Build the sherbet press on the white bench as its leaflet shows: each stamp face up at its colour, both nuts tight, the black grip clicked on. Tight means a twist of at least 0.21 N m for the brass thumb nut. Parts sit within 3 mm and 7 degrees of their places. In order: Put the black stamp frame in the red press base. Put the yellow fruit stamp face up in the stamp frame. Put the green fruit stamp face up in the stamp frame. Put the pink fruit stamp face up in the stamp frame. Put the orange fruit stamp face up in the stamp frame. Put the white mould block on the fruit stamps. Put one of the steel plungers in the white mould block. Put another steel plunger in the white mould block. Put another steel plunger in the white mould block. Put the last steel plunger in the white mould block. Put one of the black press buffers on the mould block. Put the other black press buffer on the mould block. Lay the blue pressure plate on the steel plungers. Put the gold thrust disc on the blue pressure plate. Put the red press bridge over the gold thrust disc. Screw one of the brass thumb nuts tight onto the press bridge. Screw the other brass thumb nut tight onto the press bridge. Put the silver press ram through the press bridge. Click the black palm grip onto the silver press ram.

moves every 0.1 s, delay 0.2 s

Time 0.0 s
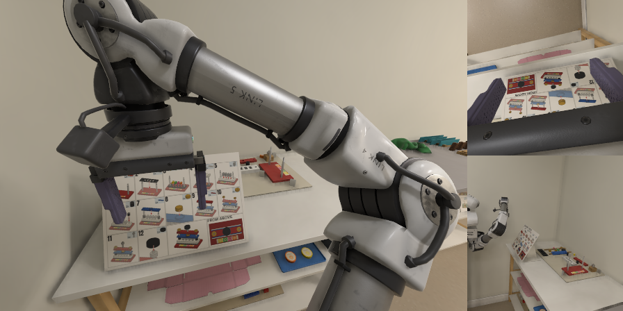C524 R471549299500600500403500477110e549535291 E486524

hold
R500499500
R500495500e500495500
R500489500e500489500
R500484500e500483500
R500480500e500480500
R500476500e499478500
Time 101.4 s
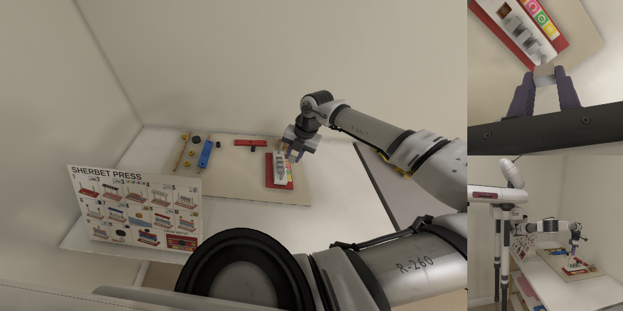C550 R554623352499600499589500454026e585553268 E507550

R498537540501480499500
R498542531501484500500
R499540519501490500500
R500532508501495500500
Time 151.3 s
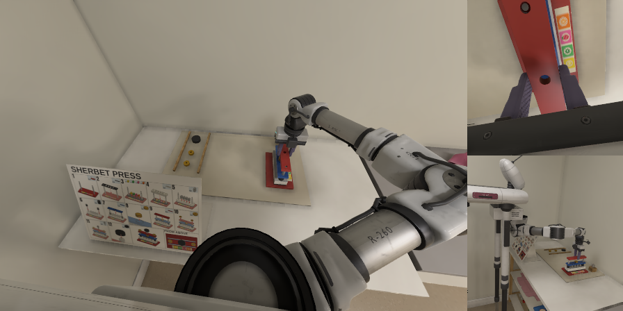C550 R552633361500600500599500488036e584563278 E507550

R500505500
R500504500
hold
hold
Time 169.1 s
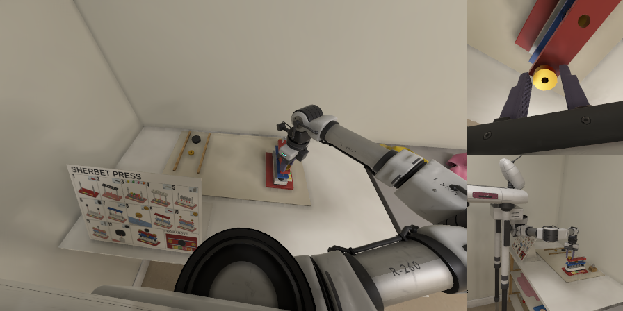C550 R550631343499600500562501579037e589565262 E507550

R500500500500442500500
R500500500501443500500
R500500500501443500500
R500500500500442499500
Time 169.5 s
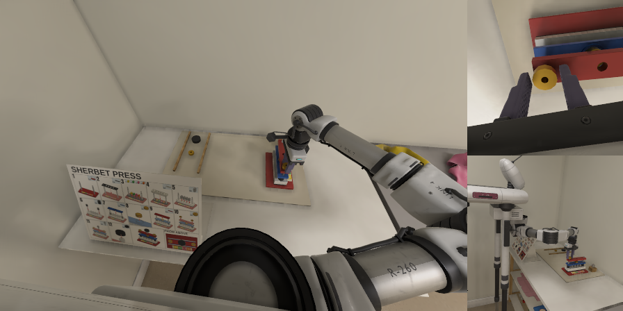C550 R550631343499600500479500598037e589568262 E507550

R500500500500442499500
R500500500500442500500e501507499
R500500500500443500500
R500500500500444500500
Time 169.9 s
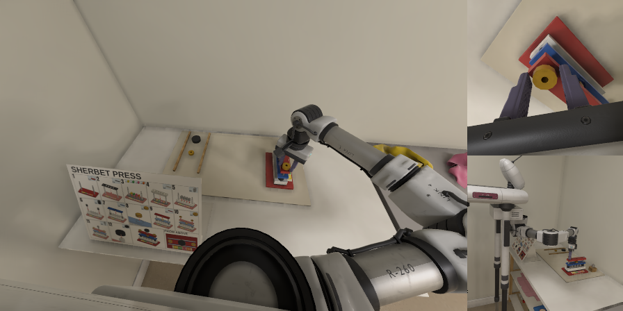C550 R550631343500600500412500547037e589570262 E507550

R500500500500462499500
R500500500500485499500
R500500500500497500500
hold
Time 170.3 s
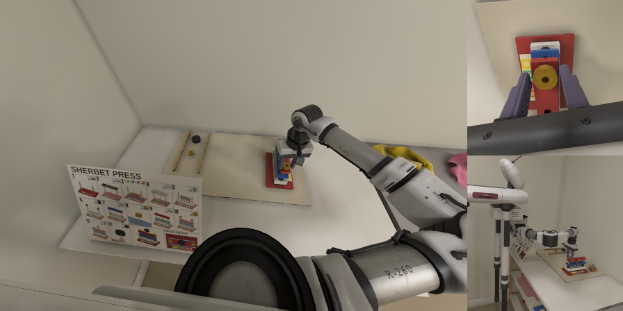C550 R550631343500600500400500493037e589571262 E507550

R500500500500501500463
hold
R500500500500500500500
hold
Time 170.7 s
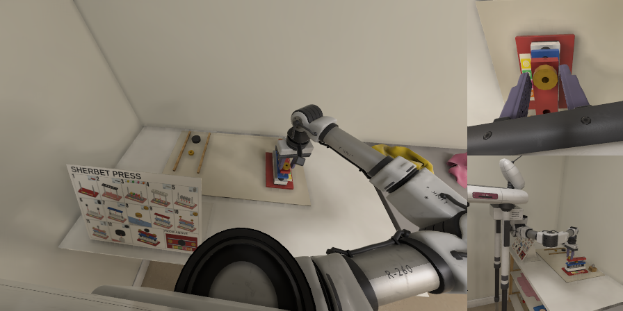C550 R550631343500600500400500493029e589571262 E507550

R500500500500502500500
R500500500500520500500
R500500500500542500500
R500500500500554500500
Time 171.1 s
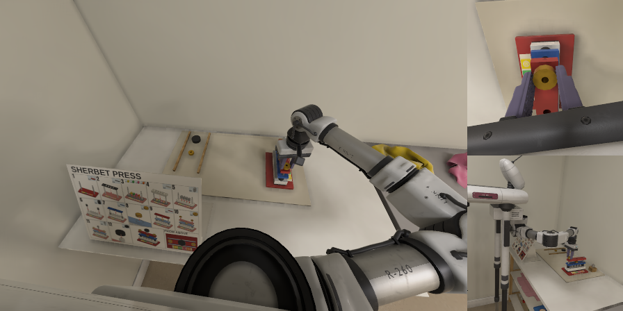C550 R550631343500600500400500505028e589571262 E507550

R500500500500557501500e500498499
R500500500500558501500
R500500500500558500500
R500500500500558500500
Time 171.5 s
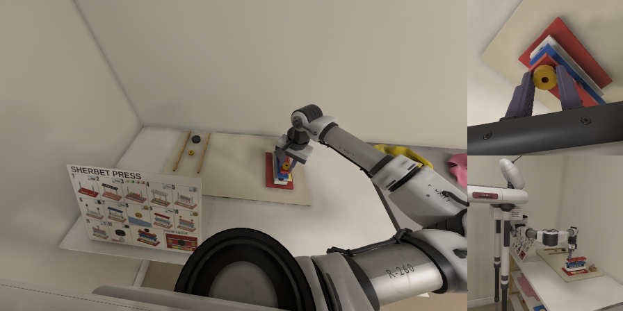C550 R550631343500600500438500578028e589569262 E507550

R500500500500557501500
R500500500500557501500
R500500500500558500500e500497499
R500500500500558500500
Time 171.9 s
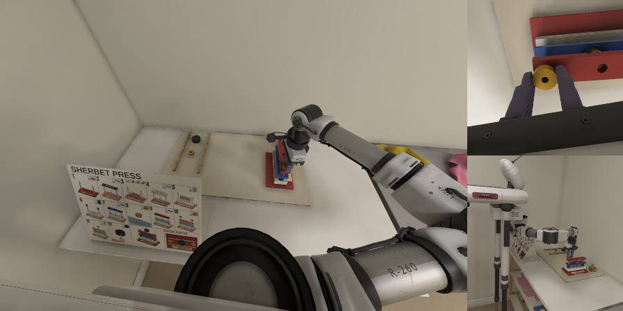C550 R550631343500600500519501598028e589566262 E507550

R500500500500558500500
R500500500500558500500
R500500501500557501500
R500500501500557501500
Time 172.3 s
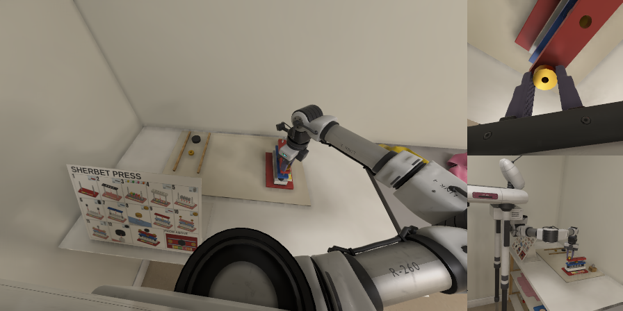C550 R550631343500600500588500548028e589564262 E507550

R500500501500558500500
R500500501499558501500
R500500501500558501500
R500500501500558500500
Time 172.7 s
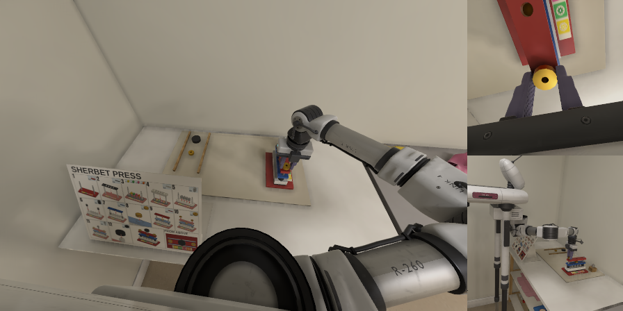C550 R550631343499600500593501464028e588560262 E507550

R500500501500557500500
R500500501500557501500
R500500501500558501500e498492500
R500500501500558500500
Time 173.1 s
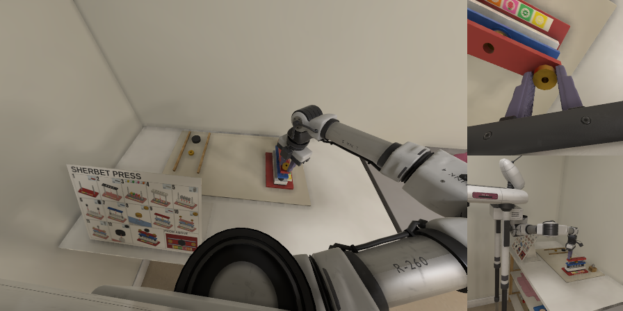C550 R550631343499600500532500405028e586555262 E507550

R500500501500556500500
R500500500500538500500
R500500500500515500500
hold
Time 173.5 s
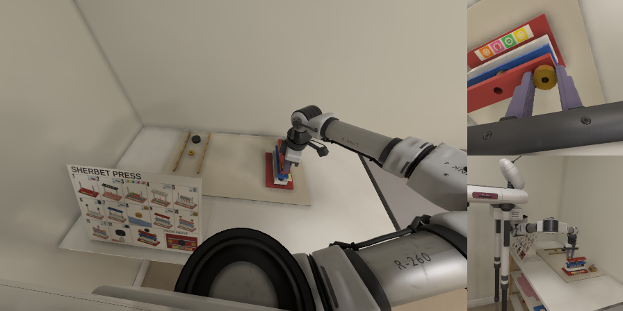C550 R550631343500600500459500409028e585550263 E507550

hold
R500500500500500500510
R500500500500500500509
hold
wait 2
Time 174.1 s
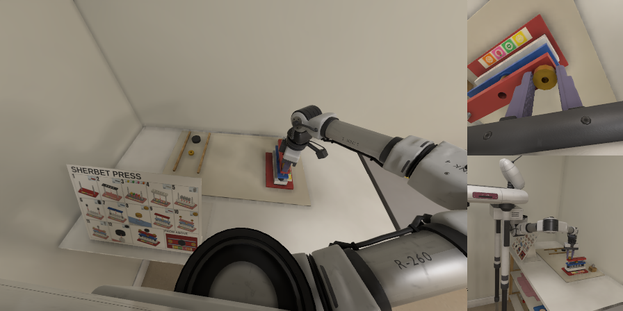C550 R550631343500600500456500410038e585550263 E507550

hold
R500500500500491500500
R500500500500469500500
R500500500500450500500
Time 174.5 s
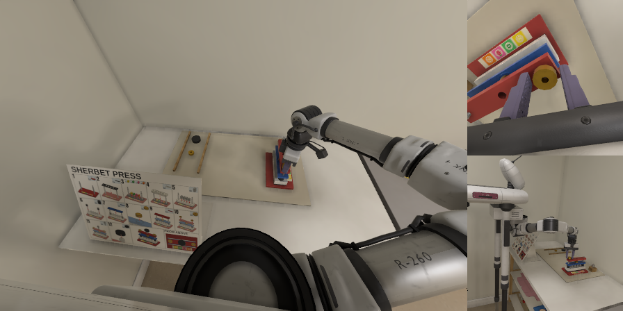C550 R550631343500600500461500408037e585550263 E507550

R500500501500444500500
R501500500500443500500
R500500500501442500500e504515498
R500501500501442500500
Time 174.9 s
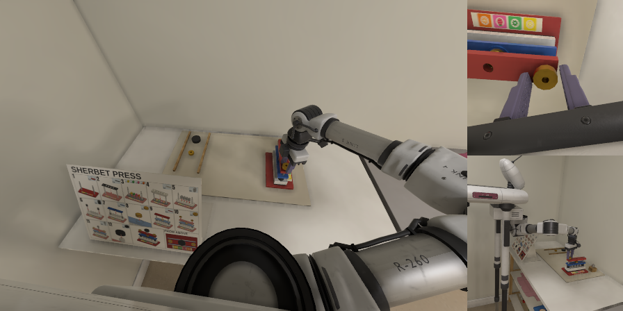C550 R550631343499600500539500408037e587555262 E507550

R500501500500442500500
R500500500500443499500
R499500500501443500500
R499500500500442500500
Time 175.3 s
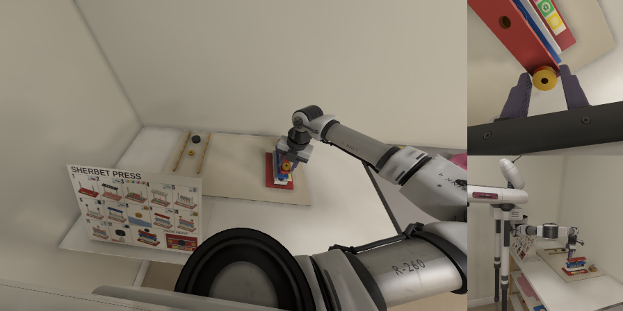C550 R550631343499600500596501471037e588560262 E507550

R500500500500442499500
R500500500500442500500e502511500
R500500500500443500500
R500500500501443500500
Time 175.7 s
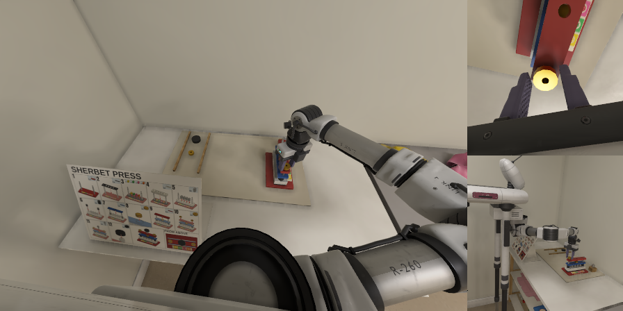C550 R550631343499600500584501555037e589564262 E507550

R500500500500442500500
R501500500500442500500
R500500500500443500500
R500500500501443499500
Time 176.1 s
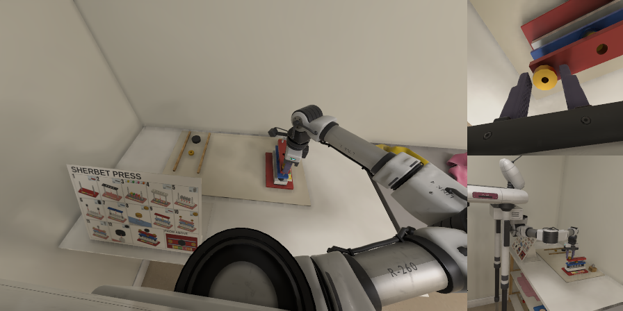C550 R550631343499600500512501599037e589567262 E507550

R500500500501442499500
R500500500500442500500e501507499
R500500500500442500500
R500500500500443500500
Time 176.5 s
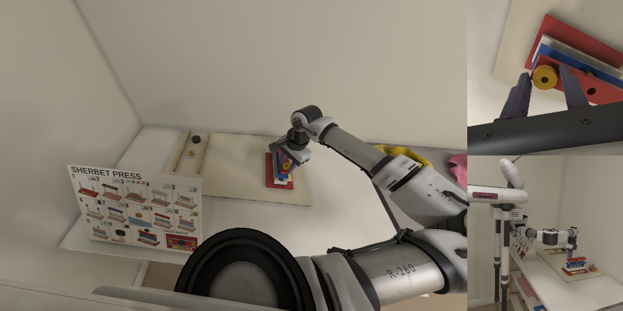C550 R550631343500600500431500573037e589569262 E507550

R500500500500443499500
R500500500500451499500
R500500500500473500500
hold
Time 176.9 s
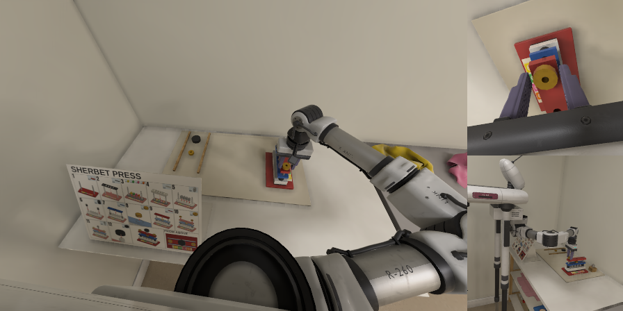C550 R550631343500600500400500500037e589571262 E507550

hold
R500500500500501500463
hold
hold
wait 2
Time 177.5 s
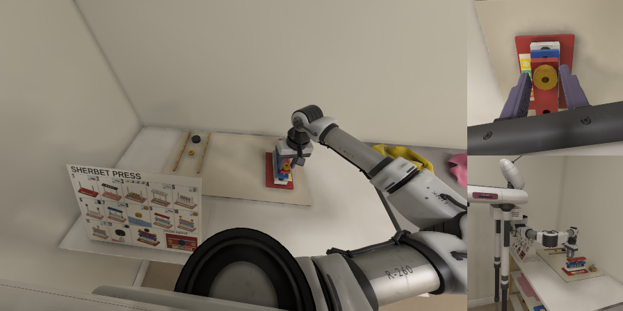C550 R550631343500600500400500493037e589571261 E507550

hold
R500500500500501500500
R500500500500519500500
R500500500500542500500e500499500
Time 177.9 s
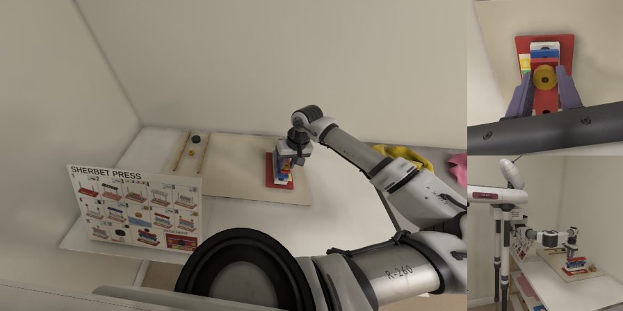C550 R550631343500600500400500493028e589571262 E507550

R500500500500555500500
R500500500499558500500
R500500500499558500500
R500500500500557500500
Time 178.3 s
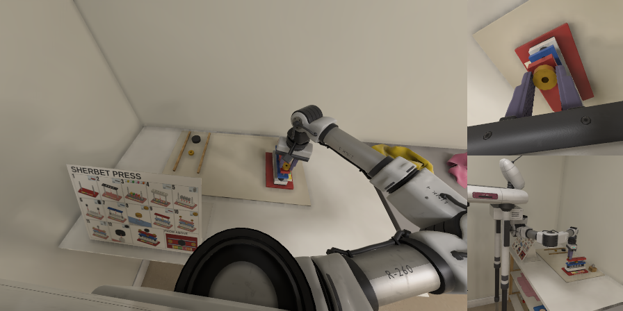C550 R550631343500600500416500554028e589570262 E507550

R500500500500557500500
R500500500500558501500
R500500500500558501500
R500500500500558500500
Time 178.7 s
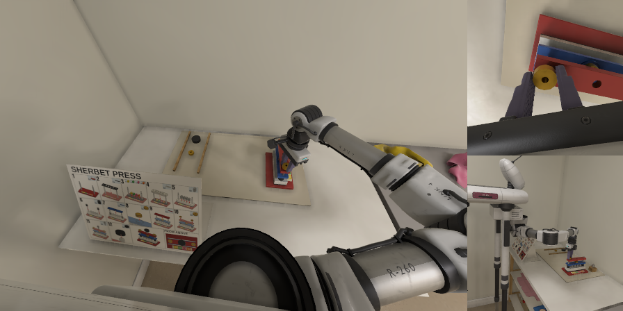C550 R550631343500600500487500599028e589567262 E507550

R500500500500558500500e500497499
R500500500500557501500
R500500500500557501500
R500500501499558500500
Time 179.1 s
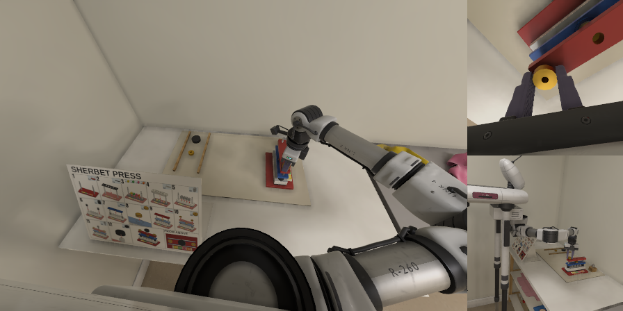C550 R550631343500600500568500573028e589565262 E507550

R500500501499558501500
R500500501500558501500
R500500501500558500500
R500500501500557500500
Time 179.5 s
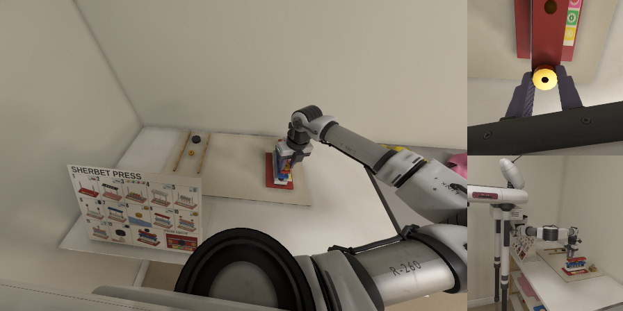C550 R550631343499600500600501495028e588561262 E507550

R500500501500557501500
R500500501500558501500
R500500501500558501500
R500500501500558500500
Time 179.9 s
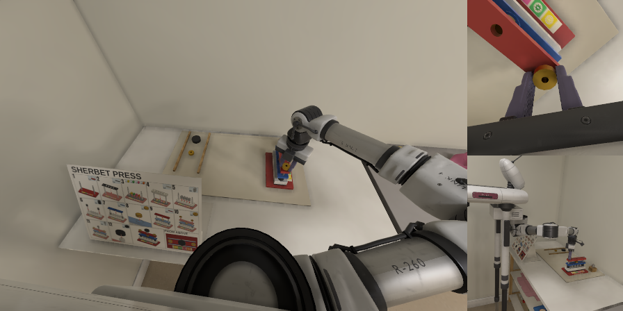C550 R550632343499600500561500421028e587557262 E507550

R500500501500558500500e498492500
R500500500500556500500
R501500500500538500500
R500500500500515500500
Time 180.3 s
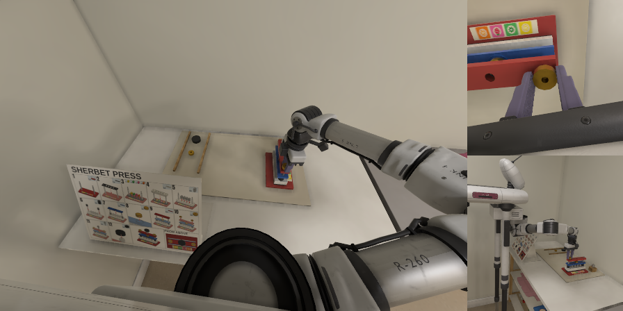C550 R550631343500600500478500402028e586552263 E507550

hold
hold
R500500500500500500510
R500500500500500500509
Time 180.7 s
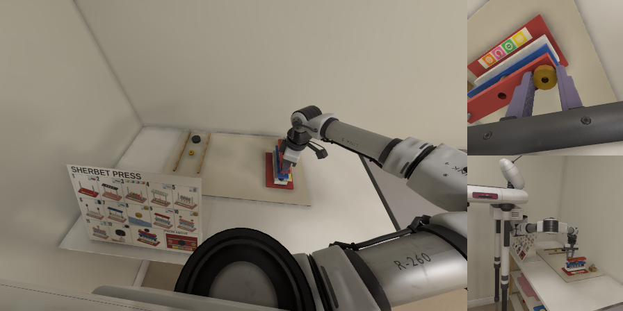C550 R550631343500600500456500410028e585551263 E507550

hold
hold
R500500500500491500500
R500500500500469500500
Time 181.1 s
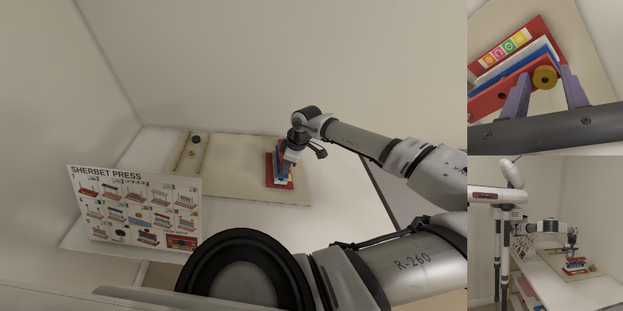C550 R550631343500600500456500410038e585551263 E507550

R500500500500450500500
R501500500500443500500
R500500500501442500500
R500500500501442500500
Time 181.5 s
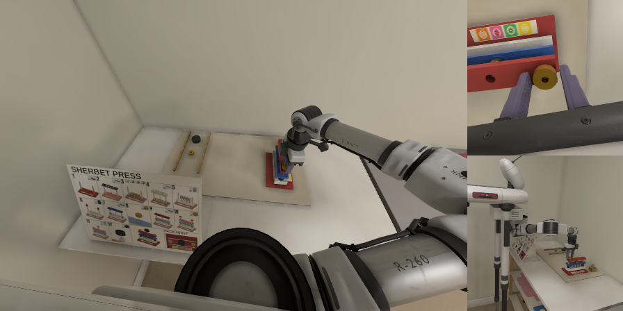C550 R550631343499600500519500402037e587555262 E507550

R500501500500443500500
R500501500500443499500
R500500500500442499500e503512499
R500500500500442500500
